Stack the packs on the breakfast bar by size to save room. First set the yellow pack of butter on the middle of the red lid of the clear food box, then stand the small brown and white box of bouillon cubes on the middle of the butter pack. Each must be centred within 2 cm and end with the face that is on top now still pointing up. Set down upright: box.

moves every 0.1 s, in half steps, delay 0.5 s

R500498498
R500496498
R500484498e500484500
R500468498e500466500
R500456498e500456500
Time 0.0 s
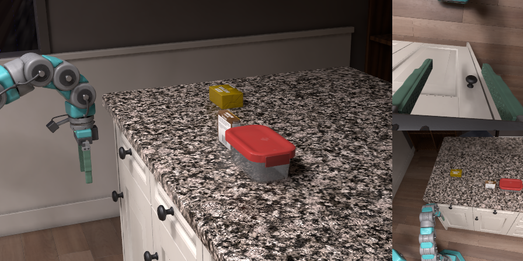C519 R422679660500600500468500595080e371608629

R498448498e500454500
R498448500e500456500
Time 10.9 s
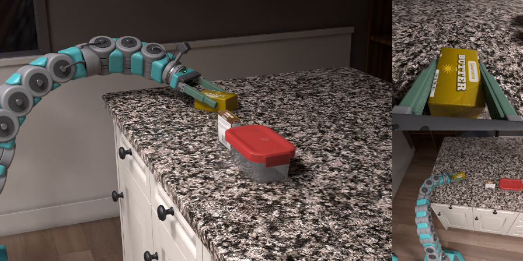C519 R519623647577534446443500418061e408601663

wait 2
R501486490
R502474480
R504458460
R505444442
R509444423500498500500
R513450409500496500500
R515456401500496498500
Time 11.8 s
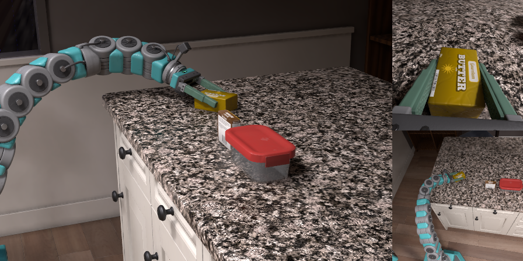C519 R519622646577534446443500418061e408600661

R515462399500496498500
R515468399498494498500
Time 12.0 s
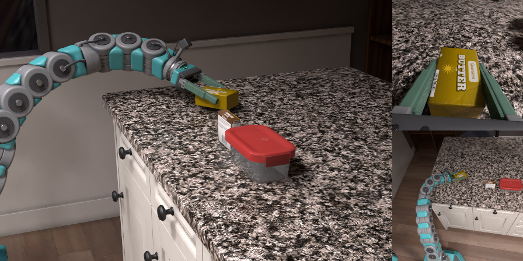C519 R520618643577534446443500418061e408599659

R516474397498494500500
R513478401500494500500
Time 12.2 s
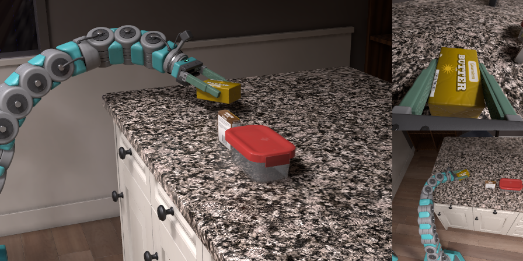C519 R522611632578535447444500417061e409595650

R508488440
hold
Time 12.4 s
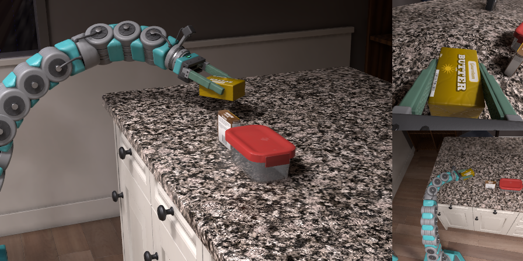C519 R524606621578535449445500416061e410594642

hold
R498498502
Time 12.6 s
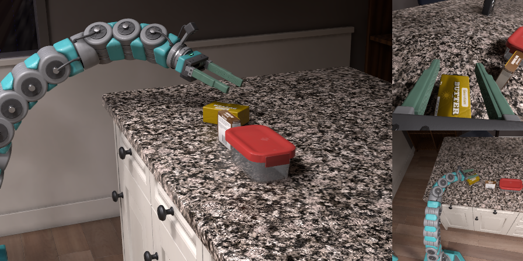C519 R525603610580534450447500415057e411593634

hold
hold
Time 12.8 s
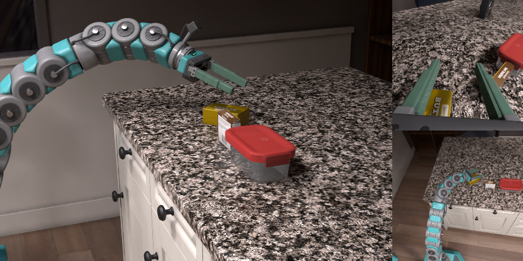C519 R527601600580535452449500414057e412593628

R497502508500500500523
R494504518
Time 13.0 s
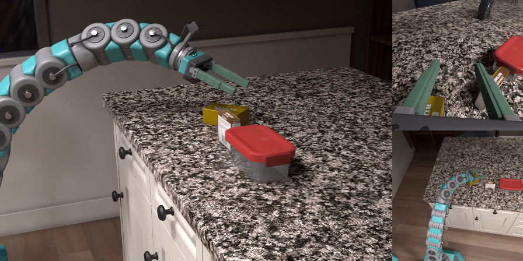C519 R527601600581535452449500414057e412593628

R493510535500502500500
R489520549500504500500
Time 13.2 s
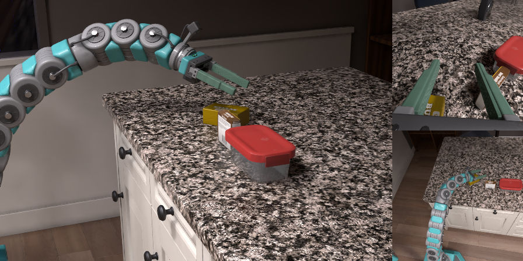C519 R527601600581534452449500414057e412593628

R489536555500504500500
R489548553502504498500
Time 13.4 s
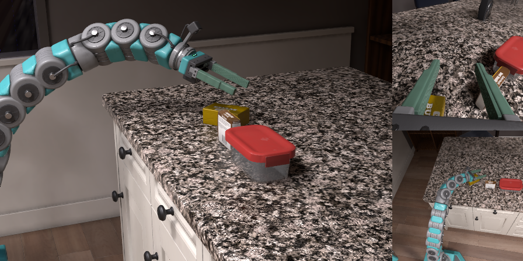C519 R527601600581534452449500414057e412593628

R493558535
R496556518
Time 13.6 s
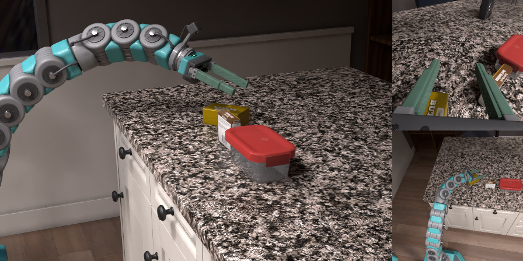C519 R527603604580534451448500414060e411593632

R498550504500500502500
R498538500
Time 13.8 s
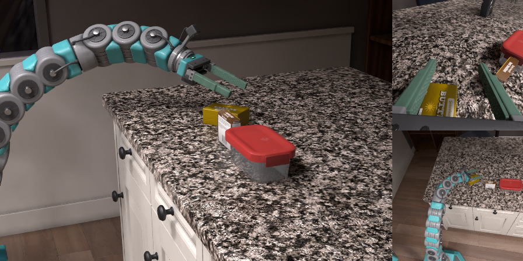C519 R525607611580534450447499415078e410593636

R498526500
R498516498
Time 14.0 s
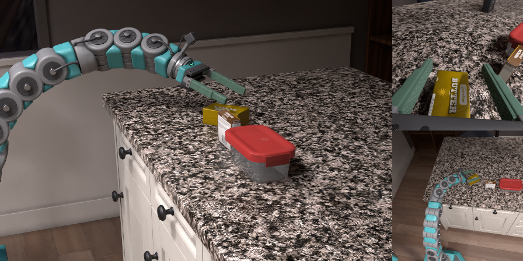C519 R525612615579534449446500416080e409594639

R498506498
hold
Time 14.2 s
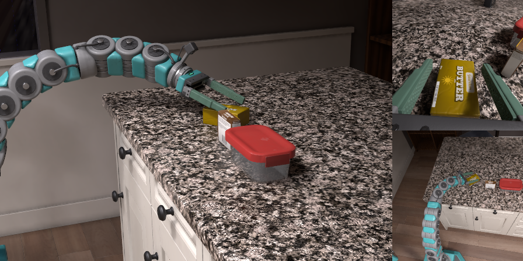C519 R524618616579534449446500416080e409596641

R500500498502500500478
hold
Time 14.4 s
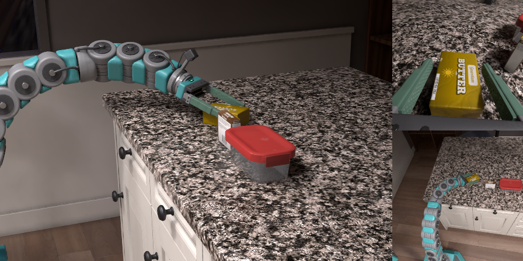C519 R524622617579534449446500416080e408597642

R498498498500500500500
hold
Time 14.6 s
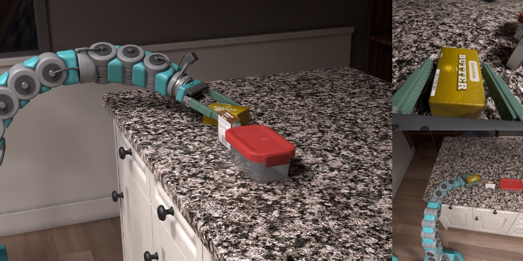C519 R524623616579534449446500416080e408597642

hold
hold
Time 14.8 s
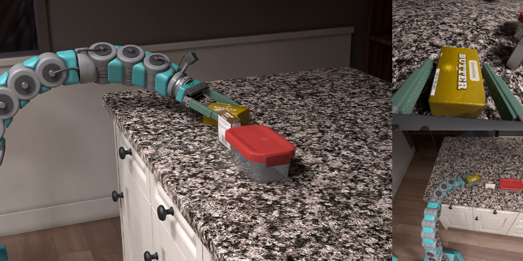C519 R524623616579534449446500416080e408597642

hold
R500498498500500500496
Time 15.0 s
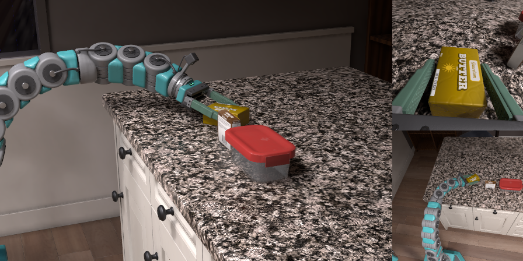C519 R524623616579534449446500416065e409597641

hold
R498498498
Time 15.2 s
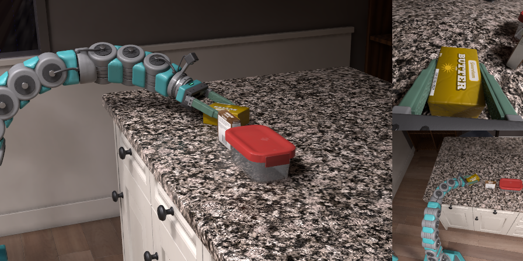C519 R524623616579534449446500416061e409597641

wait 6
R498498500
hold
hold
hold
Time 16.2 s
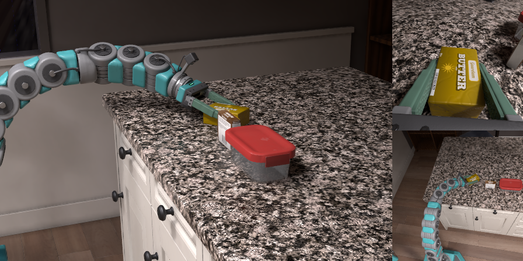C519 R524623616579534449446500416061e409597641

R498486496
R501470490
R502450478
R503436466
R507424450500498498500
R508426430500496498500
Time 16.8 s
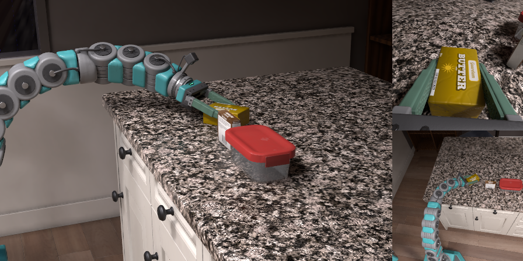C519 R524623617579534449446500416061e409597641

R510436417498494498500
R513454407
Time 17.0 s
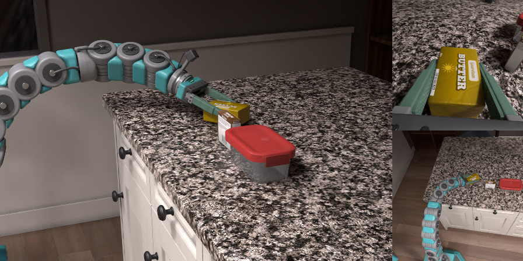C519 R524620616579534449446500416061e409596641

R513466401500496498500
R515480401500494500500
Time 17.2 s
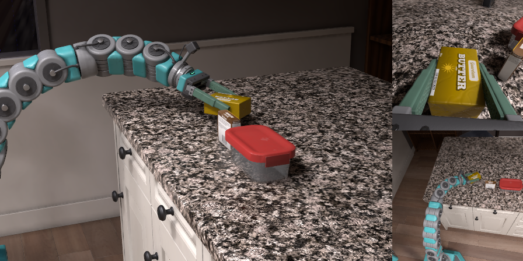C519 R525614612579535449446500416061e410595638

R514486397498494498500
R515496399498494498500
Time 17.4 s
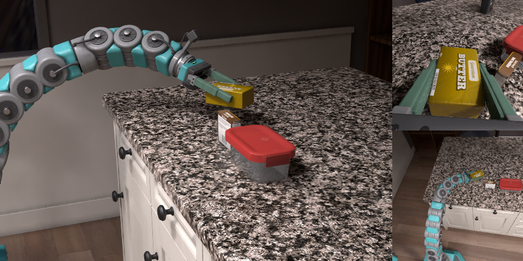C519 R527604603580535451448500415061e412593629

R514498397
R513506401500496498500
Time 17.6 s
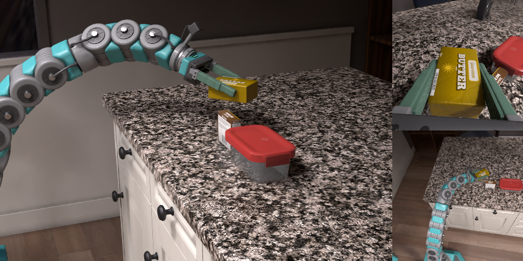C519 R528600595581535452449500414061e413593625

R512506417498496498500
R508510430e524520460
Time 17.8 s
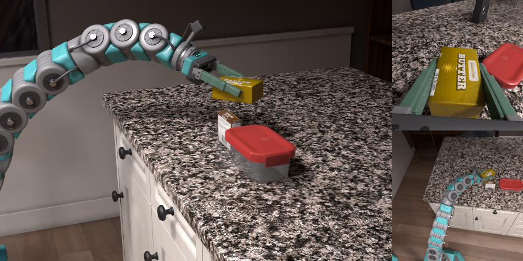C519 R531598581582535455452500412061e416595615

R507506442e514506459
R504508456500498500500e508502463
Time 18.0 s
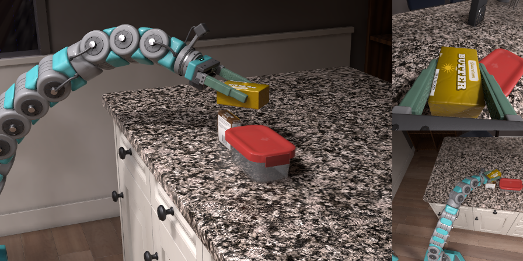C519 R533598570583535457454500411061e420598608

R503510466e503500468
R503504472e501496472
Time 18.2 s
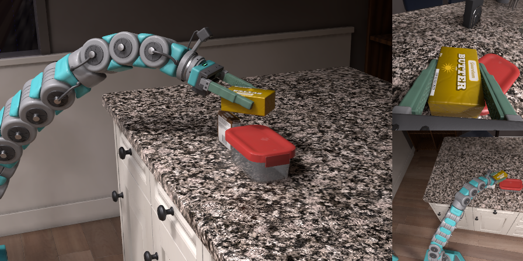C519 R534599561584535458455501411061e421599606

R500504474e500496474
R500506480e500500480
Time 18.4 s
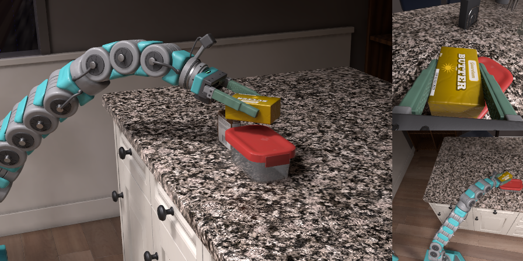C519 R536600553584534458455500411061e424602601

R499506488
hold
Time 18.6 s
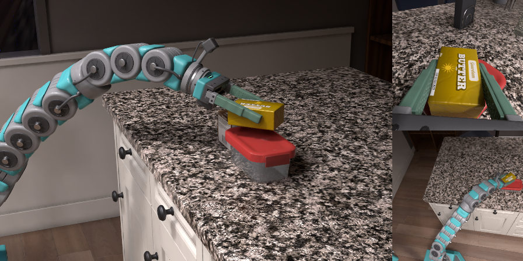C519 R537602547584534459456500410061e425602595

hold
hold
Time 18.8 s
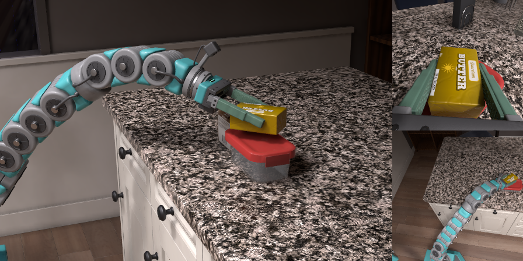C519 R537603544584534458455500410061e425601593

hold
hold
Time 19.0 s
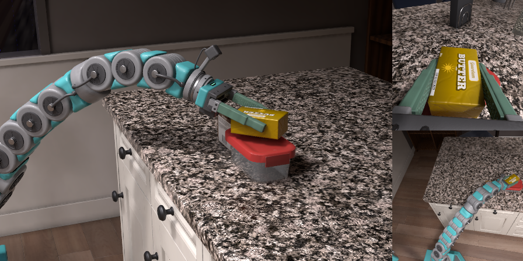C519 R538604542584535458456500410061e425602592

hold
R496494504
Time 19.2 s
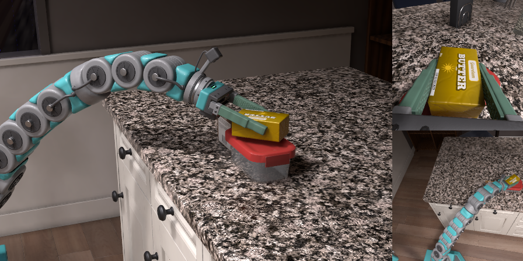C519 R538604542584534459456500410061e425602591

hold
hold
R498496502
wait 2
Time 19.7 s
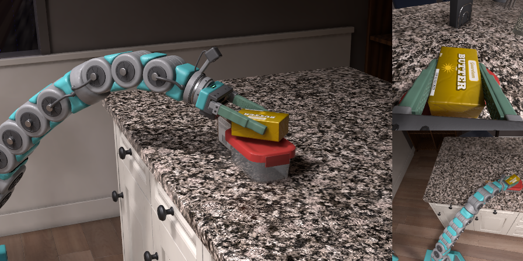C519 R538604541584534459456500410061e425602591

R496504502
R496510502
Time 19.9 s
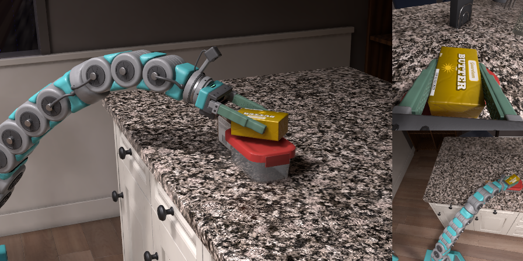C519 R537604542584534459456500410061e425601591

R498508502
R498504502
hold
R498498500
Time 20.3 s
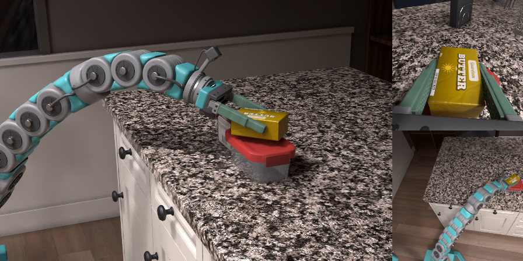C519 R538604542584534459456500410061e424601591

hold
R498498502
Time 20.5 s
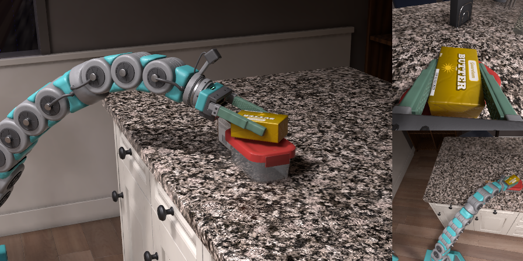C519 R537606542584534459456500410061e424601591

hold
R498496502500500500519
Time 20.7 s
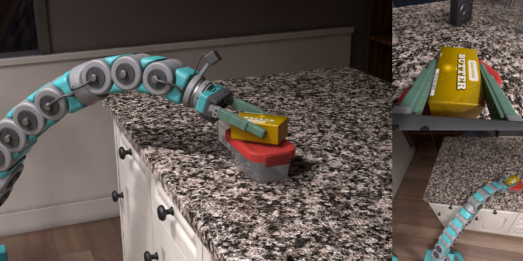C519 R537606542584534459456500410061e424601591

hold
R498498502
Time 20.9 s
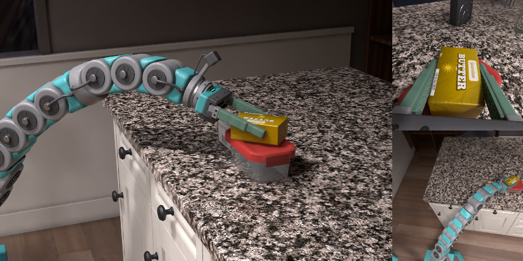C519 R537606542584534459456500410061e424601591

hold
hold
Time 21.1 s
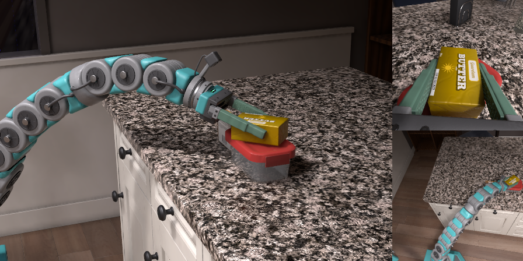C519 R537606542584534459456500410061e424601591

hold
hold
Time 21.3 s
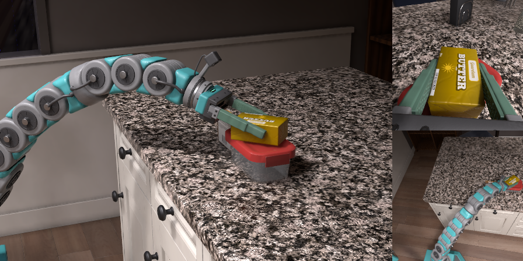C519 R538606542584534459456500410061e424601591

hold
hold
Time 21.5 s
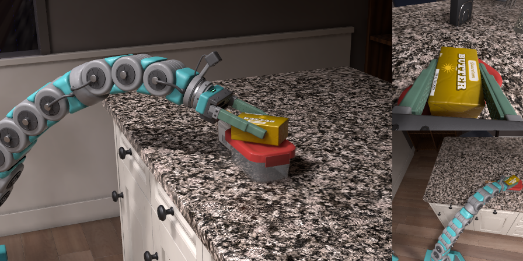C519 R538606542584534459456500410063e424601591

hold
hold
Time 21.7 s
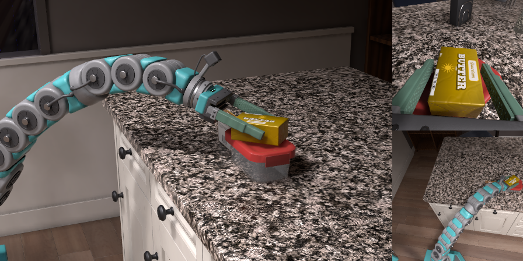C519 R537606542584534459456500410080e424601591

R498498500
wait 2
R496496502
R491488505
R483476508
R470460515
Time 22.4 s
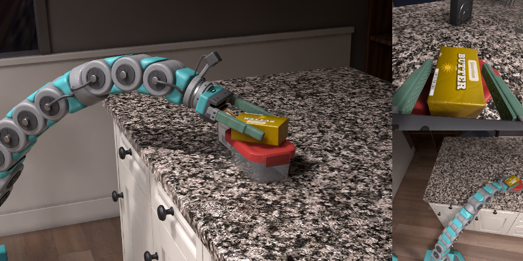C519 R538607542584534459456500410080e424601591

R462448525500504500500
R460452546498514500500
R464464567496524502483
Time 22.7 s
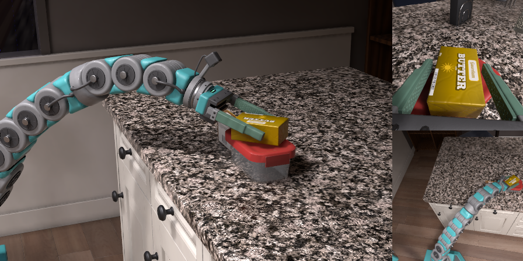C519 R537606542584534459456500410080e424601591

R468484579494532501500
R474504580494536499500
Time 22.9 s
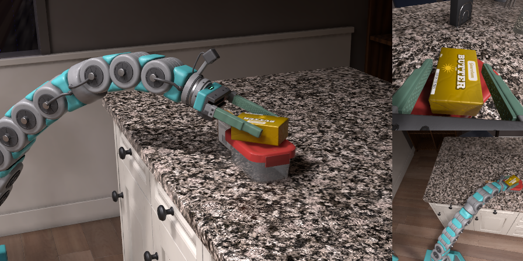C519 R536604543584534459456500410080e423600592

R474514580494536495500
R472518582497534494500
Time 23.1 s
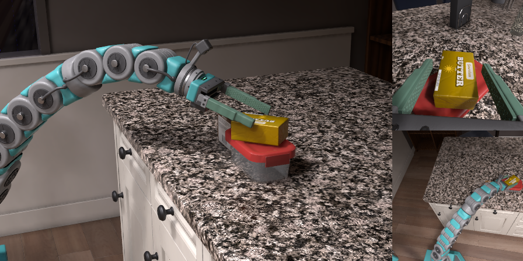C519 R531598546583534456454500411080e418595598

R471522578495532493500e522546584
R473524572495530491500
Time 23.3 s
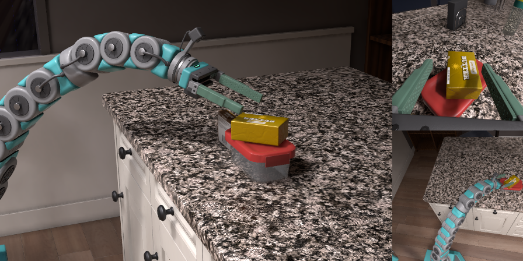C519 R528595552580534450447499415080e417594603

R478524560497524492500
R482520546497518494500
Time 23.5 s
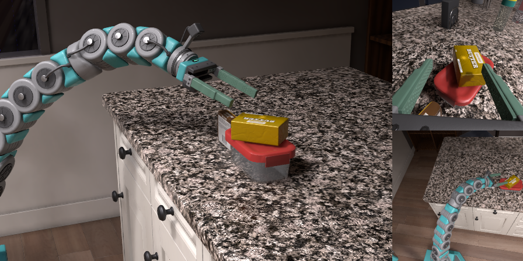C519 R524596563571531436434497425078e419596621

R485512531498514496500
R492506521498508498500
